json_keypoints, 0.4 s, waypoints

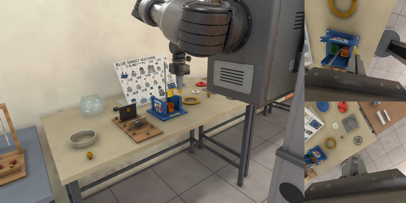R 424 -402 383, 19 -8 -98, -34 -94 1, 14. L 508 -34 159, -1 0 -100, -100 -1 1, 3. Base. Camera -278 620 497, 79 -48 -37, -54 -84 -7
{"right": {"points": [401.1, -392.2, 500.4, 429.9, -385.9, 382.9, 418.4, -417.9, 383.3]}, "left": {"points": [508.8, -34.1, 278.8, 496.6, -34.0, 158.9, 519.4, -33.9, 158.7]}, "base": [0.0, 0.0, 0.000]}

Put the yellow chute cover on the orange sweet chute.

{"right": {"points": [401.3, -392.0, 500.4, 430.1, -385.8, 382.9, 418.6, -417.7, 383.2]}, "left": {"points": [520.2, -30.4, 265.5, 509.5, -26.7, 145.7, 529.7, -26.7, 145.6]}, "base": [0.1, 0.0, 0.000]}
